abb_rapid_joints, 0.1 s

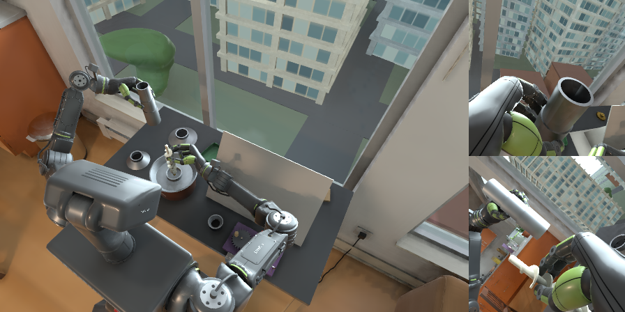R joints 69 9 -101 80 -141 -24 -64, 397 233 207, -57 82 1, 82 57 10, 7, tips 15 33 124, 24 57 124, 6 53 125, -10 42 58, -21 40 53. L joints 26 60 14 90 102 -82 29, 474 386 335, 5 -84 -54, -100 -6 0, 43, tips 15 -17 124, 20 -76 125, 4 -75 125, -13 -69 121, -28 -71 109. Torso joints 392. Base. Camera -33 -321 1111, 50 32 -81, 55 -84 1
T_ROB_R: MoveAbsJ [68.9,9.4,-100.7,80.0,-140.9,-24.2,-63.9], vmax, fine, tool0;
T_ROB_R: g_MoveTo 6.8;
T_ROB_R: Set_thumb [15.2,33.0,124.4];
T_ROB_R: Set_index [23.8,56.7,124.5];
T_ROB_R: Set_middle [6.1,52.8,125.5];
T_ROB_R: Set_ring [-9.8,41.7,58.5];
T_ROB_R: Set_little [-21.4,40.4,53.5];
T_ROB_L: MoveAbsJ [26.5,59.6,14.2,90.0,102.1,-81.7,29.0], vmax, fine, tool0;
T_ROB_L: g_MoveTo 43.0;
T_ROB_L: Set_thumb [14.9,-17.5,124.5];
T_ROB_L: Set_index [20.4,-75.9,125.3];
T_ROB_L: Set_middle [4.2,-75.0,125.0];
T_ROB_L: Set_ring [-12.6,-69.2,121.3];
T_ROB_L: Set_little [-27.7,-71.3,109.2];
Set_torso [391.7];
Set_base [0.0,0.0,0.0];

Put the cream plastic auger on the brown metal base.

T_ROB_R: MoveAbsJ [68.6,9.4,-100.8,79.9,-141.0,-24.3,-64.1], vmax, fine, tool0;
T_ROB_R: g_MoveTo 0.0;
T_ROB_R: Set_thumb [14.3,38.2,122.7];
T_ROB_R: Set_index [23.7,57.0,124.9];
T_ROB_R: Set_middle [5.7,48.1,123.2];
T_ROB_R: Set_ring [-10.0,41.7,58.0];
T_ROB_R: Set_little [-21.1,40.5,53.1];
T_ROB_L: g_MoveTo 28.0;
T_ROB_L: Set_thumb [16.1,-31.3,122.4];
T_ROB_L: Set_index [21.1,-68.5,124.3];
T_ROB_L: Set_middle [4.7,-69.2,123.3];
T_ROB_L: Set_ring [-12.6,-68.5,121.1];
T_ROB_L: Set_little [-27.7,-71.1,109.2];
Set_base [-0.1,0.2,0.0];
